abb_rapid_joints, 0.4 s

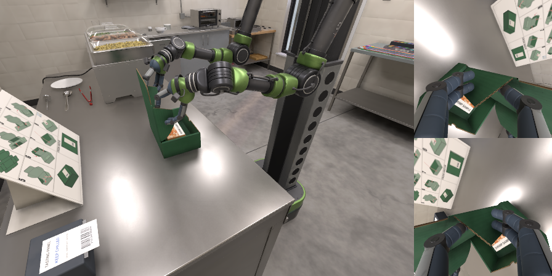R joints -1 12 96 50 -45 121, 700 -121 191, 56 24 -79, -58 -57 -59, 31, tips 0 -25 146, 12 23 147, -12 22 147. L joints -1 12 95 50 -45 121, 700 114 191, 56 -25 -79, 57 -57 58, 32, tips 0 26 146, 12 -23 147, -12 -23 146. Torso joints 780. Base. Camera 817 718 537, -34 -73 -60, -90 43 -1
T_ROB_R: MoveAbsJ [-0.6,11.6,95.7,50.1,-45.3,120.5], vmax, fine, tool0;
T_ROB_R: g_MoveTo 31.1;
T_ROB_R: Set_thumb [0.0,-25.4,145.9];
T_ROB_R: Set_index [11.5,23.3,146.9];
T_ROB_R: Set_middle [-11.5,22.3,146.8];
T_ROB_L: MoveAbsJ [-1.3,11.8,95.3,49.8,-45.0,120.8], vmax, fine, tool0;
T_ROB_L: g_MoveTo 31.6;
T_ROB_L: Set_thumb [0.0,25.7,146.0];
T_ROB_L: Set_index [11.5,-23.2,146.9];
T_ROB_L: Set_middle [-11.5,-23.0,146.2];
Set_torso [780.0];
Set_base [0.0,0.0,0.0];

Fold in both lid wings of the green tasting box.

T_ROB_R: MoveAbsJ [-3.5,-0.2,98.6,74.7,-25.4,92.6], vmax, fine, tool0;
T_ROB_R: g_MoveTo 16.3;
T_ROB_R: Set_thumb [0.0,-21.8,145.5];
T_ROB_R: Set_index [11.5,23.0,146.5];
T_ROB_R: Set_middle [-11.5,19.7,146.6];
T_ROB_L: MoveAbsJ [-4.2,0.1,98.1,75.1,-25.0,92.4], vmax, fine, tool0;
T_ROB_L: g_MoveTo 15.8;
T_ROB_L: Set_thumb [0.0,21.4,145.0];
T_ROB_L: Set_index [11.5,-23.1,146.9];
T_ROB_L: Set_middle [-11.5,-19.4,146.2];
Set_base [0.0,0.1,0.0];
